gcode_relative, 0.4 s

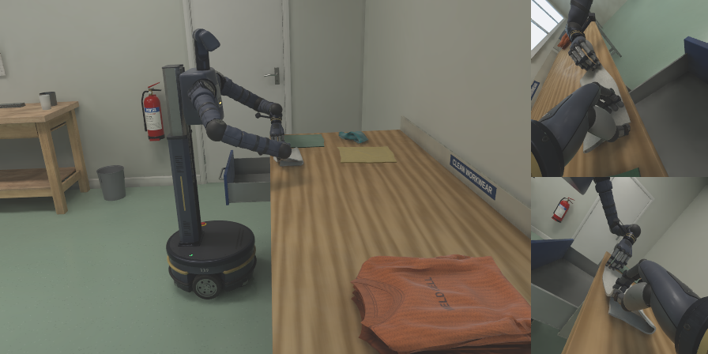R 434 -257 840, -4 60 -80, -5 80 60, 0, tips 16 42 122, 21 57 126, 4 57 125, -13 51 122, -28 53 109. L 407 -36 825, -1 -5 -100, -3 100 -5, 35, tips 15 -22 124, 21 -72 125, 4 -72 126, -13 -73 122, -28 -75 109. Base. Camera 479 -2319 1490, -5 94 -34, 100 4 -4

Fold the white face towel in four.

T2 G91 G1 X-0.2 Y-2.6 Z-9.5 A-0.5 B-0.4 C0.0 S35.2
